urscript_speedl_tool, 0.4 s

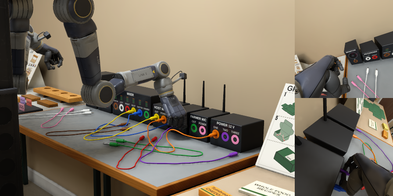R 115 469 1716, -2 94 34, 56 29 -78, 0, tips 17 36 106, 19 57 108, 6 45 63, -10 43 56, -22 42 51. L -429 291 2119, 25 97 3, -47 15 -87, 12, tips 17 -28 106, 17 -66 108, 6 -43 74, -10 -40 66, -21 -39 60. Base. Camera 504, 0 20 98, 100 0 0

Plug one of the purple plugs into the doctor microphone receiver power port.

speedl(in_tool([0.027, -0.009, 0.003, -0.07, 0.01, 0.30]), a=5) # right
rq_move(255) # right
set_thumb([0.000, 0.000, 0.000]) # right
set_index([0.000, 0.000, 0.000]) # right
set_middle([0.000, 0.000, 0.000]) # right
set_ring([0.000, 0.000, 0.000]) # right
set_little([0.000, 0.000, 0.000]) # right
speedl(in_tool([-0.001, 0.001, 0.000, 0.00, 0.00, 0.00]), a=5) # left
rq_move(224) # left
set_thumb([0.000, 0.000, 0.000]) # left
set_index([0.000, 0.000, 0.000]) # left
set_middle([0.000, 0.000, 0.000]) # left
set_ring([0.000, 0.000, 0.000]) # left
set_little([0.000, 0.000, 0.000]) # left
set_base([0.000, 0.000, 0.000])
